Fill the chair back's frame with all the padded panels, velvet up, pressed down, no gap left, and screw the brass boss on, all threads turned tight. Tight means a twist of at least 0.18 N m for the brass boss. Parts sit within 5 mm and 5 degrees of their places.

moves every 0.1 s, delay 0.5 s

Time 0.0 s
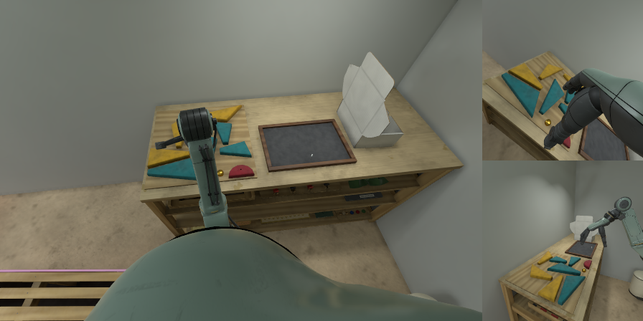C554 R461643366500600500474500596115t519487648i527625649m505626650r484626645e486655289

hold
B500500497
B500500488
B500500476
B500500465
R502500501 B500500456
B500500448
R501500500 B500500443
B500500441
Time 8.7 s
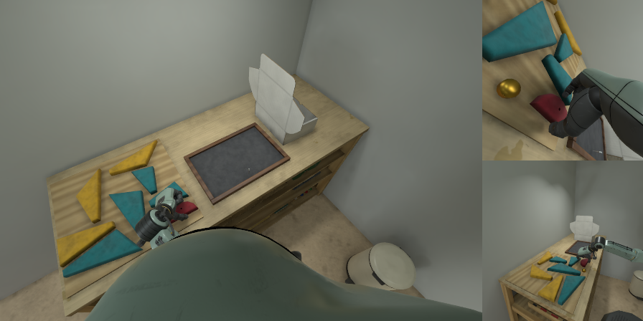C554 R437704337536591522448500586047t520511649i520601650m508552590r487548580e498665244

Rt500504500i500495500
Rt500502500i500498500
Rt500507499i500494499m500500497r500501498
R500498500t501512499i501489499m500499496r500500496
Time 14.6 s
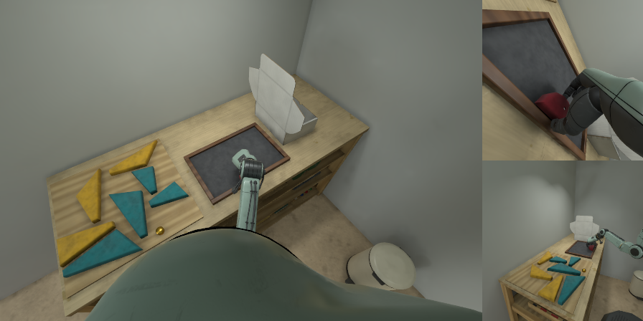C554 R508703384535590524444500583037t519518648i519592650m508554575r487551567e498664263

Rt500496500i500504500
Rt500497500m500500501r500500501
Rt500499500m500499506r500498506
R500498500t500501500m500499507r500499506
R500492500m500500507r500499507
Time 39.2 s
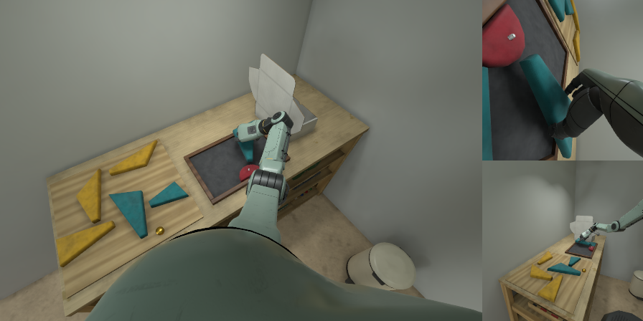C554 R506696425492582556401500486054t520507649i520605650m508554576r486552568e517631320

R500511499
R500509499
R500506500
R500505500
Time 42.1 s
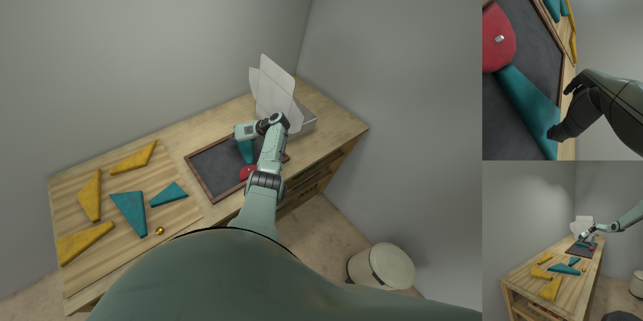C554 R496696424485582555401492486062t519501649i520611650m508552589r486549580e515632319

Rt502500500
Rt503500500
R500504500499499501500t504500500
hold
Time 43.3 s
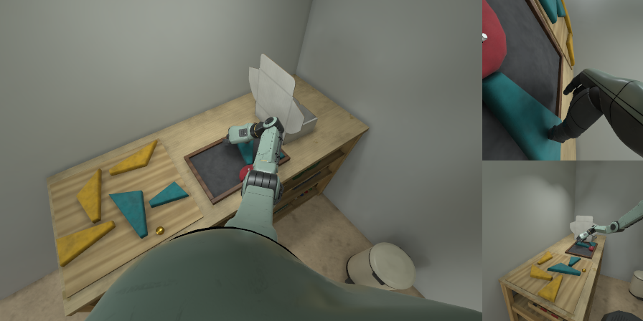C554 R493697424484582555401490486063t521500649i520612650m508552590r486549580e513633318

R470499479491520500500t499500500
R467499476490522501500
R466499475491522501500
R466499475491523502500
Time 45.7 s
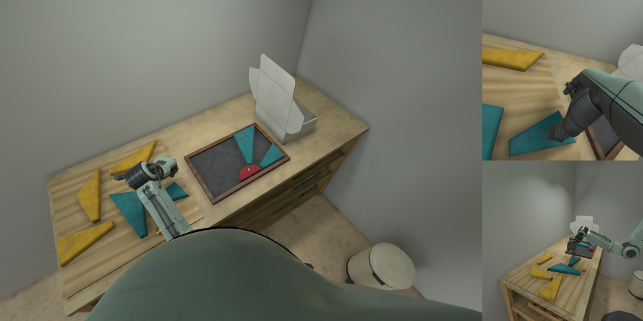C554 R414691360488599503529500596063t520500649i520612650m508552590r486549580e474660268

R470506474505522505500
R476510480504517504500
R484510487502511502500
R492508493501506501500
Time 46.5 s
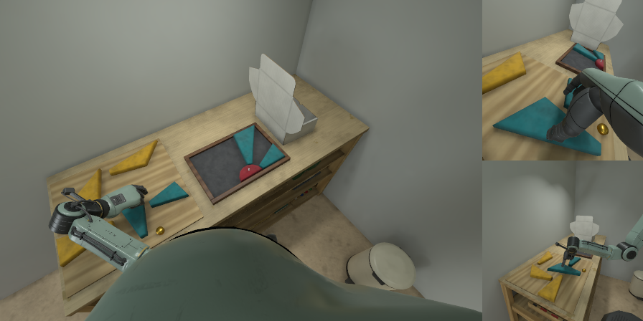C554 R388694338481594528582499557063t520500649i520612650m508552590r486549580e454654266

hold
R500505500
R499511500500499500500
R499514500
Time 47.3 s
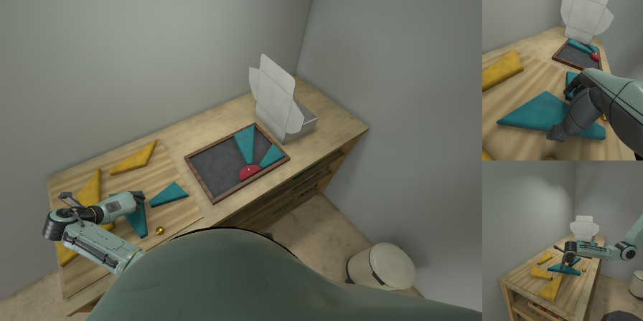C554 R387699337481594529584500555063t520500649i520612650m508552590r486549580e452653265

R500504500
R500502500t500504500i500494500
Rt500504500i500494500
Rt500499500i500499500
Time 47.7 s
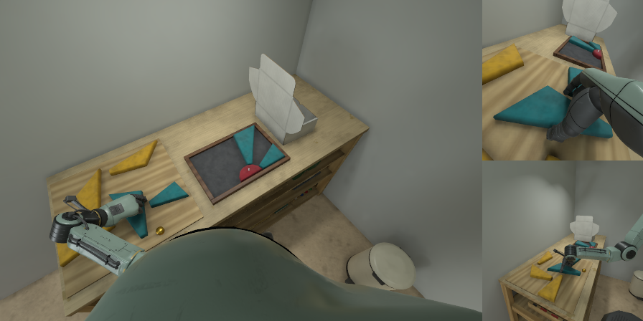C554 R387704337481594529584500555063t520500649i520612650m508552590r486549580e453654265

Rt500504500i500495500m500500499r500500499
Rt500510500i501490500m500500496r500500496
Rt500514500i501487500
R500498500m500500496r500500496
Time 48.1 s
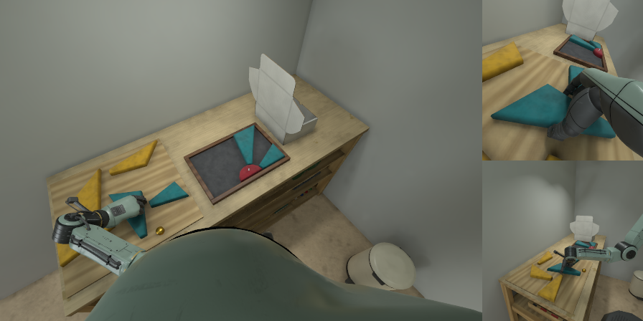C554 R387706337481594529584500555056t520503649i519605650m508552590r486549579e453654265

R500492500t500515500i501485500m500500496r500500497
R500485500m500500496r500500497
R501477501t501514500m500500496r500501497
R503472502m500500496r500501497
R508476507500499500500
R516485513500498500500m500500497r500501497
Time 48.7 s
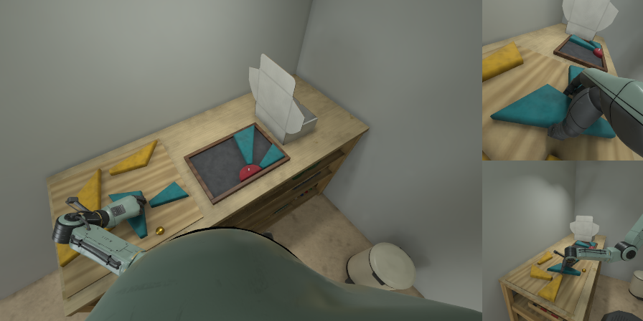C554 R387705337481594529584500555054t519505649i520604650m508552585r486549575e453654265

R526493520500496500500
R535498527500495500500m500501498r500501498
R542500533500494500500
R546500536501493500500
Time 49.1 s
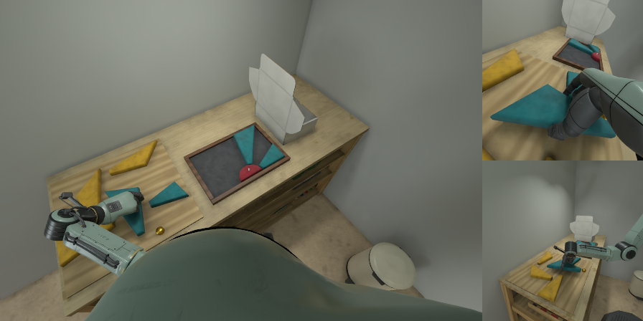C554 R389694339481594528583500556054t519505649i519604650m508552579r486550571e453654266

R548500537501493500500
R549500537501493500500
R548500537501493500500
R548500537501493500500
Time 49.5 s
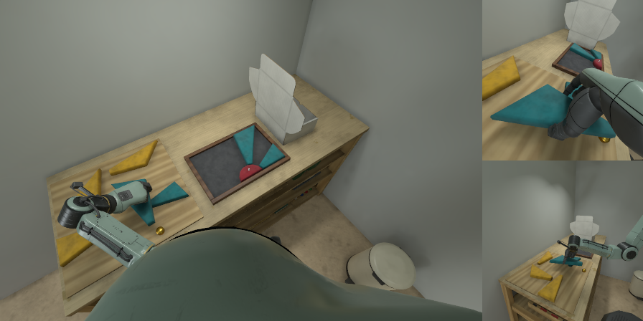C554 R400692348479594526579501561054t519505649i519604650m508553577r486551568e464658267

R548499537501493500500
R548500537501494500500
R548500538501494500500
R548500538501493499500
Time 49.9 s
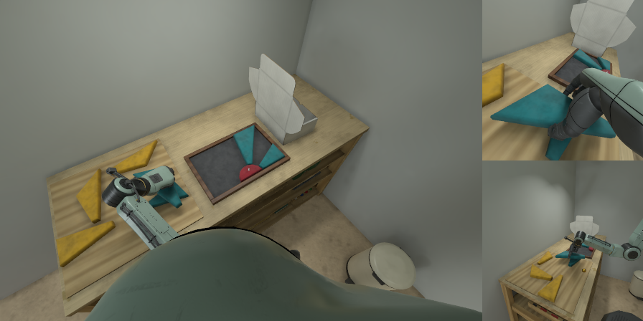C554 R424692366476594524571501570054t519505649i519604650m508553577r486551568e476661267

R547500537501493499500
R545500536500494500500
R538502531501495500500
R530505524501496500500
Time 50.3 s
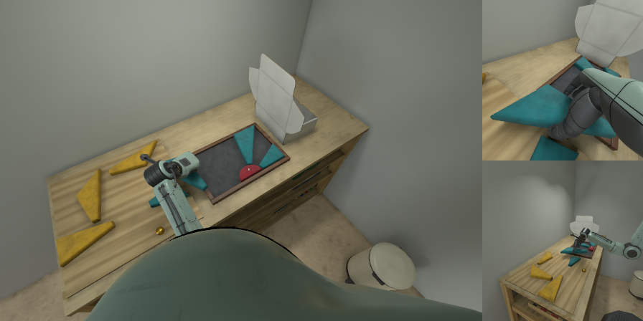C554 R445692383473594521563501578054t519505649i519604650m508553577r486551568e483661271

R520507515
R511506509501499500500
R504504504
R502502502
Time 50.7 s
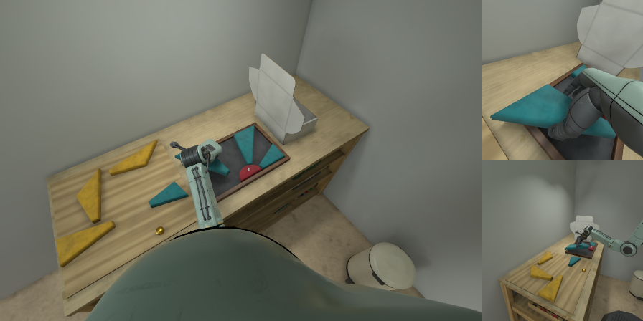C554 R463692397471594518556501583054t519505649i519604650m508553577r486551568e488660278

hold
hold
hold
R500502501
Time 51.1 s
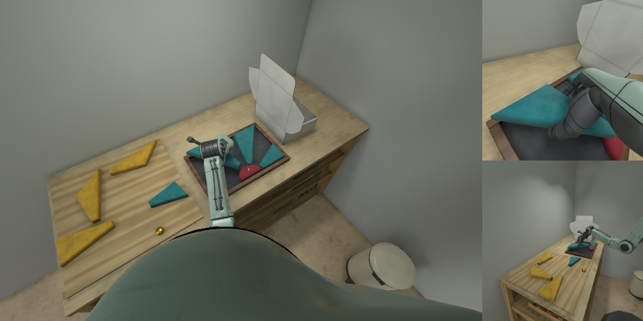C554 R471695403471594518552500585054t519505649i519604650m508553577r486551568e490659281

R500506501
R500509501
R500511500
R500512500
R500512500
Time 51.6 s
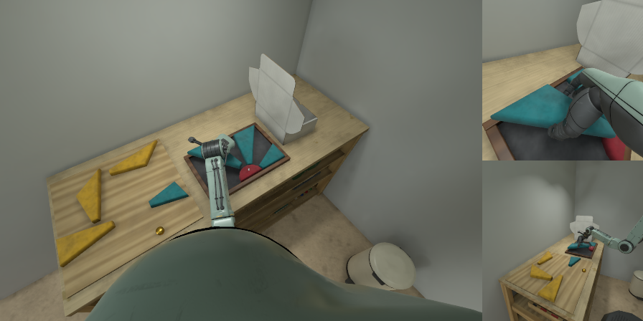C554 R471696403471594518553500585054t519505649i519604650m508553577r486551568e490659281

R500509499
R500506500
R500506500t502514500m500501499r500501499
R500506500
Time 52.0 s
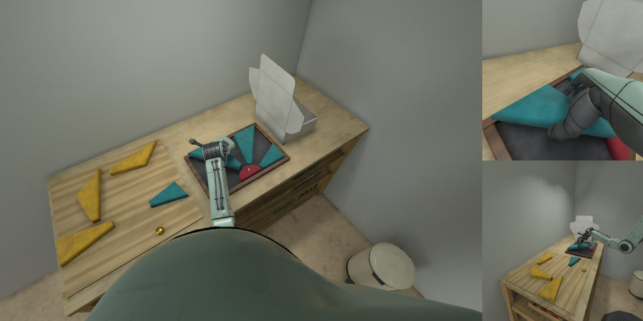C554 R471700403471594518553500585054t519505649i519604650m508553577r486551568e490659281

R500504500
Rt501511500i500489500
Rt500504500i500496500
Rt500499500i500501500
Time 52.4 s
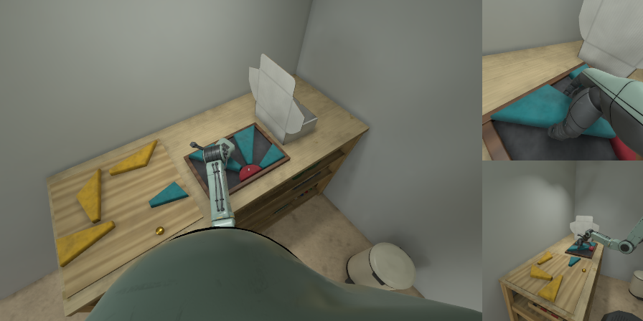C554 R471704403471594518553500585054t520505649i519604650m508554576r486551568e490659280

hold
Ri500501500
Rt500499500
Rt500497500i500503500
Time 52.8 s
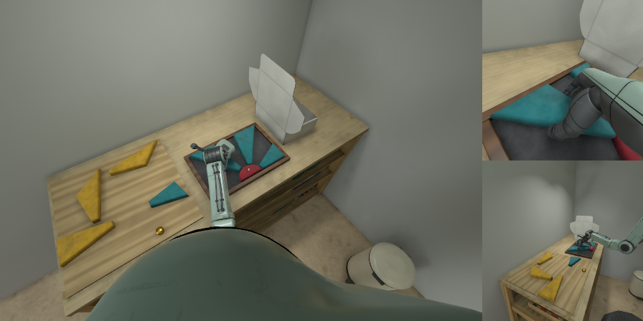C554 R471705403471594518553500585055t520505649i519604650m508554576r486552567e490659280

Rt500495500i500507500m500499504r500498504
Rt500497500i500505500m500498508r500497507
Rt500500501m500498509r500497508
R500498500t500502500m500500508r500499507
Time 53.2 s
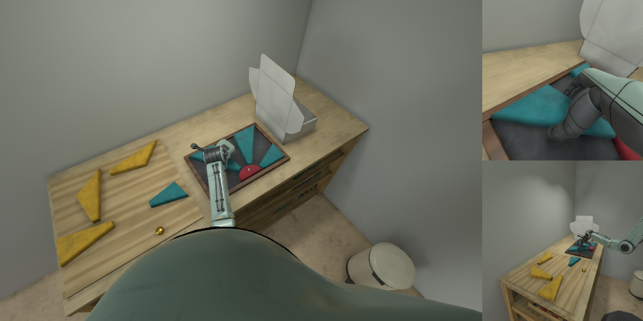C554 R471705403471594518553500585058t519503649i519606650m508554576r486552567e490659280

R500490500m500500506r500500505
R500481500
R501477502500499499500r500500502
R502480505501499499500
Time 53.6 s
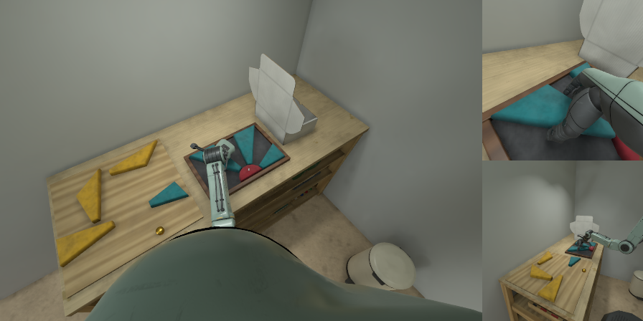C554 R471705403471594518553500585064t519499649i519611650m508552583r486549574e490659280

R506489513503500498500
R510497520505500497500
R511502521505500497500
R510505518505500497500
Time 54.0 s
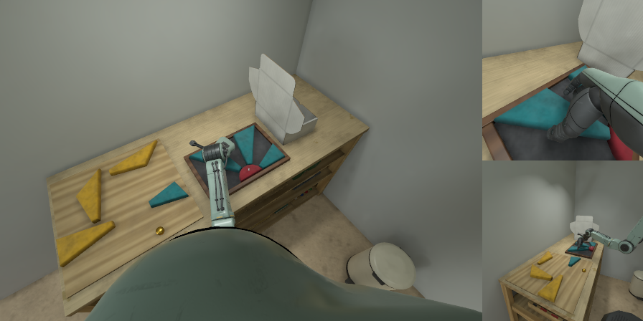C554 R472698404471594518552499585062t519501649i519611650m508552589r486549579e490659281

R506507511
R502508503
R500507500
R500505499
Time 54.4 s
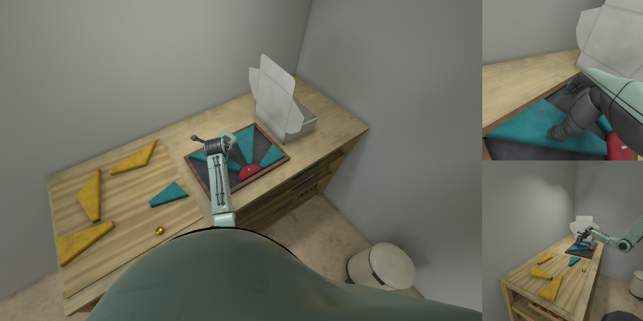C554 R475696411475594523552493585062t519501649i519611650m508552589r486549580e490657285

hold
hold
R499499499t499503500i500497500
R497493497t499506500i500494500
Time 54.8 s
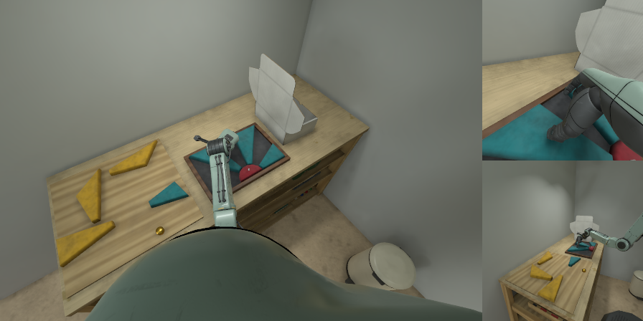C554 R477698415476593526552490585062t520501649i519611650m508552589r486549580e491657287

R492486492501496499500
R486484485500492499500t500505500i500495500
R478489477498487500500i500496500
R471495470497483500500t500508500i501492500m500500498r500500498
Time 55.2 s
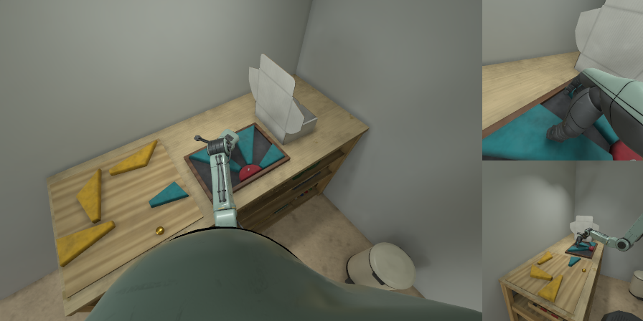C554 R477698414476594525552490585061t520501649i519611650m508552589r486549580e491657287

R464500463497479500500t500501500i500499500m500500501r501500500
R459501458497476500500m500500501r500500501
R457500455497474500500t500498500i500503500r500500501
R457500455497474500500
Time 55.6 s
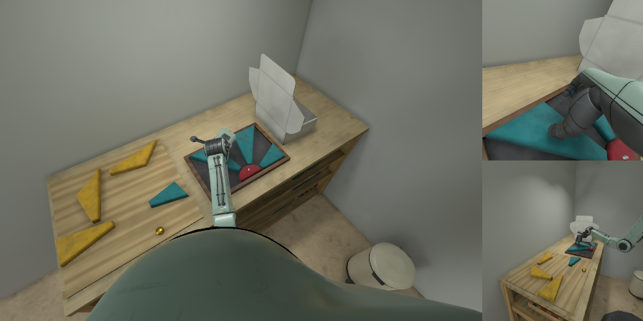C554 R469693406473594521538491592050t519508649i519603650m508552589r486549580e490658282

R457500455496475501500
R456500456496475501500
R457500457497475501500
R459501458497476502500
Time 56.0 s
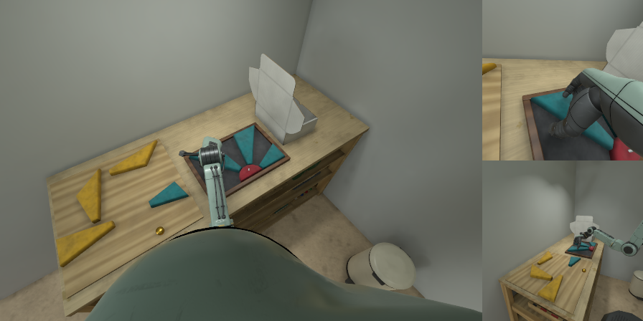C554 R453693389470595509508494599049t520509649i519602650m508552590r487549580e491662272

R464503463497479502500
R472506471497483501500
R482507482498489501500
R490507491499494501500
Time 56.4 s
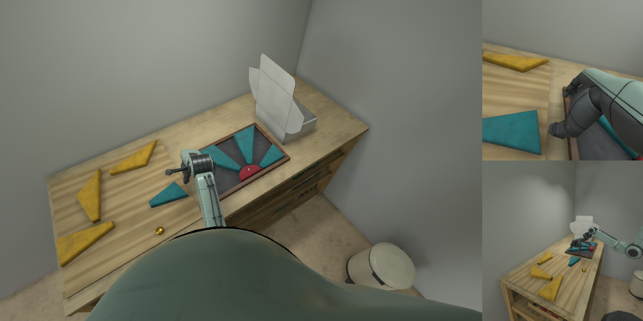C554 R432693367470595491467498594049t520509649i520602650m508552590r487549580e490663266

R495504495499497501500
R497502497499498501500
hold
hold
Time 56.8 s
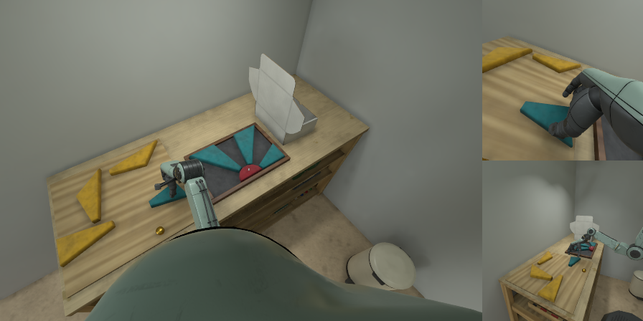C554 R422695355472594483447500585049t520509649i520602650m508552590r487549580e489663265

hold
R500505499
R500511498
R500514499
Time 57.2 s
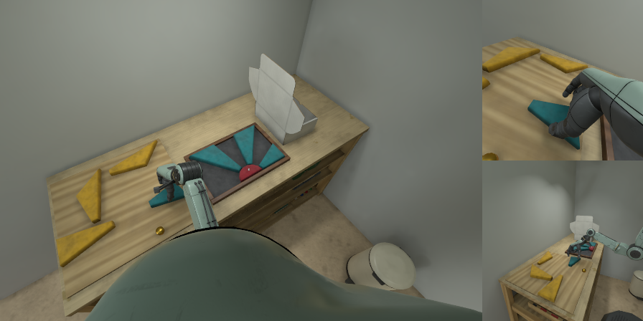C554 R420696354472594481445500583049t520509649i520602650m508552590r487549580e489663265

R500513500
R500513500
R500511500t500503500i500497500
R501507499t500506500i500494500
R501504500
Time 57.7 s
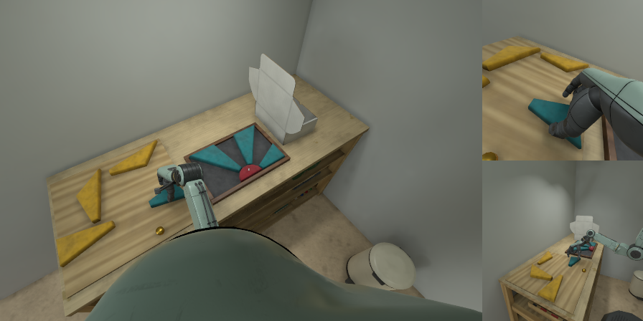C554 R420700354471594481445500583049t520509649i520602650m508552590r487549580e489664264

R500502500t500505500i500495500
Rt500504500i500495500
Rt500500501i500499500
Rt500505500i500495500m500500499r500500499
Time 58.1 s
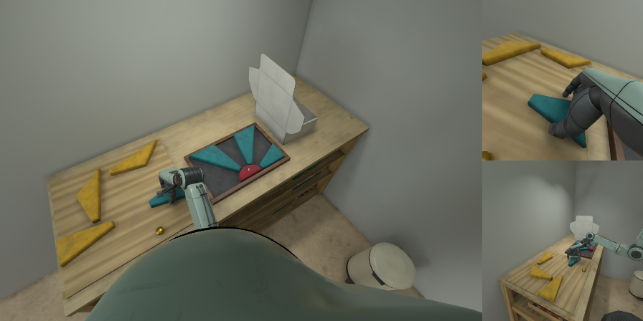C554 R420705354471594481445500583045t519512649i520600650m508552590r487549580e489664263

Rt501510499i501490499m500500496r500500496
Rt501513498i501487499
R500499500m500500496r500500496
R500493500t501514499i502486499m500500496r500500497
R500486500m500500496r500500497
R500480501m500500496r500501497
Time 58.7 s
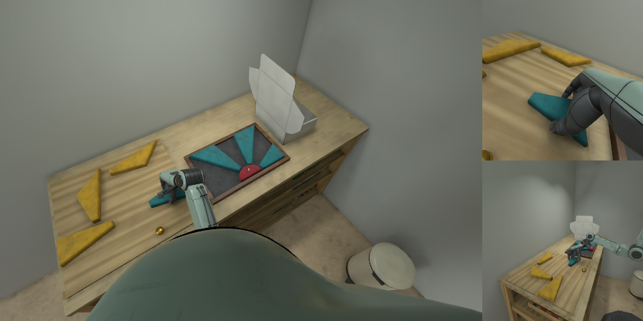C554 R420705354471594481445500583039t519516649i519595650m508552588r487549578e489664263

R500478500m500500496r500501497
R500484500500504500500
R500492500500508500500m500500497r500501497
R501497499500514500500
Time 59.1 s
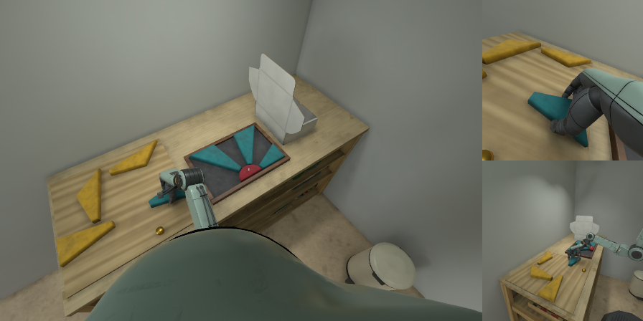C554 R420703354471594481445500584038t520517649i520595650m508552583r487549574e489664263

R501499499500519500500m500501498r500501498
R501500498500524500500
R501500498500527500500
R501500499500528500500
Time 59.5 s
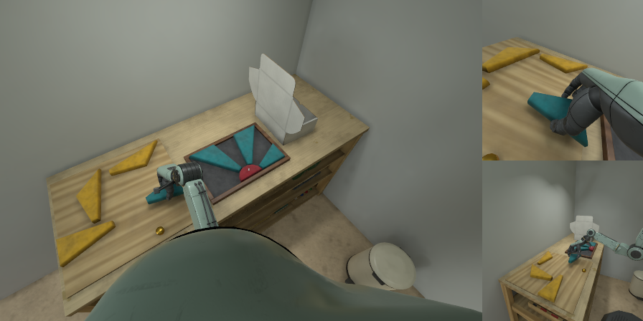C554 R420695354470594483450500587038t520517649i520595650m508552578r487550570e489664263

R500500499500528500500
R500500499500528500500
R500500499500529499500
R500500499500530499500
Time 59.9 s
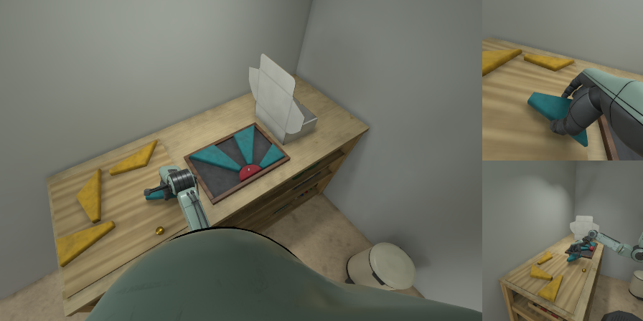C554 R421695354467594492478500598038t520517649i520595650m508553577r487551568e491665256

R499500499500531500500
R499500499500532500500m500501499r500501499
R499500499499533499500
R499501499499530499500
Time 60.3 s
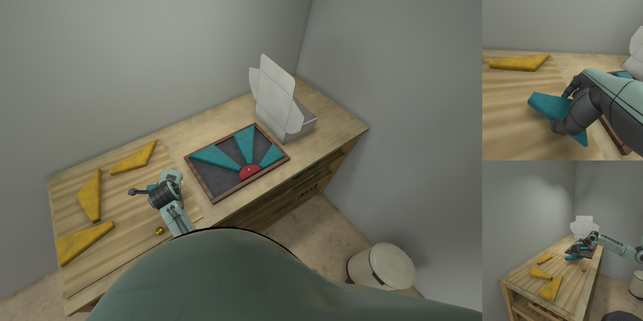C554 R421695354467594509527500596038t520517649i520595650m508553576r487551568e489665254

R499501500499524499500
R499500500499518500500
R499500499499511500500
R500500499499505500500
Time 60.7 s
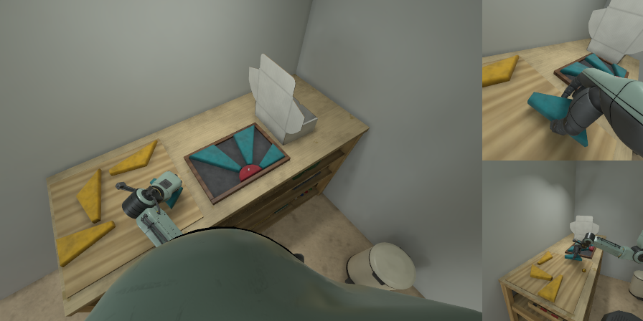C554 R421695354473594523564500576039t520517649i520595650m508554576r487551568e480663260

R500500500499502500500
hold
hold
R501503500500501499500
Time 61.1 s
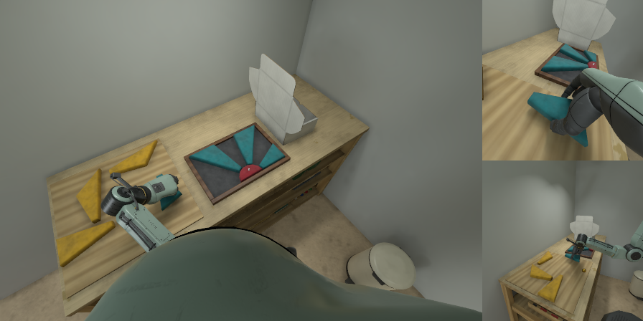C554 R421695354482594530586500551039t520517649i520595650m508554576r487552567e472661265

R501506500
R500512500500500500500
R500517500
R500517500
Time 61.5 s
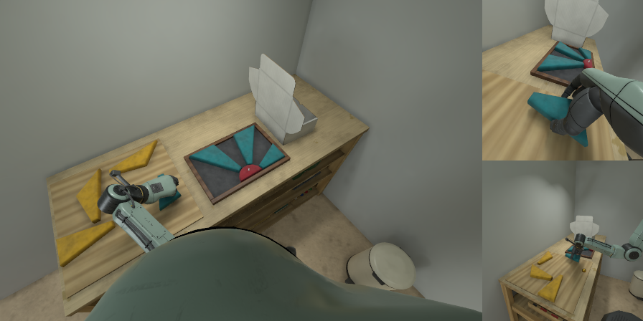C554 R421695354483594530588500548039t520517649i520595650m508554576r487552567e471660266

R500514500
R500510499
R500506499t501510499i500490499
Rt500503500i500497500
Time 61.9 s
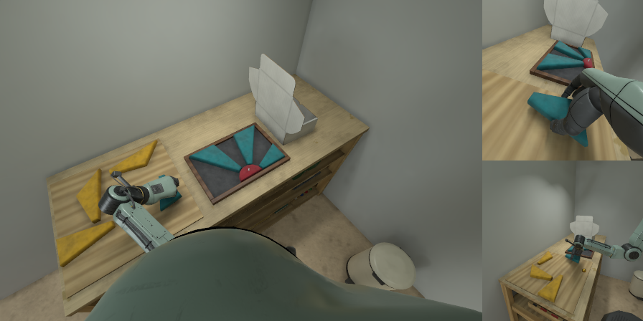C554 R422699354484594530588500547039t520517649i520595650m508554576r487552567e472660265

Rt500499500i500501500
hold
Rt500499500i500501500
hold
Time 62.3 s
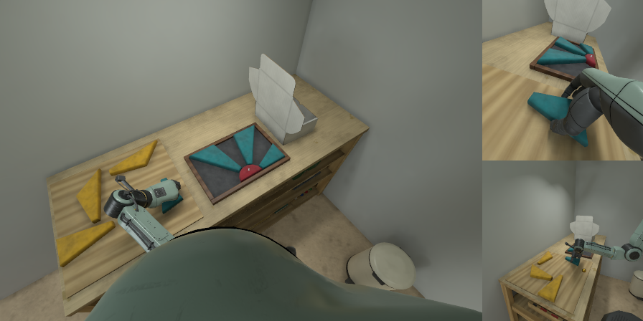C554 R421705354484594530588500547039t520517649i520595650m508554576r487552567e472661265

Rt500497500i500503500
Rt500494500i500507500m500499504r500499503
Rt500495500i500506500m500498508r500499506
Ri500503500m500498509r500499506
Rm500500508r500499507
R501496500m500500506r500499506
R501491500r500498505
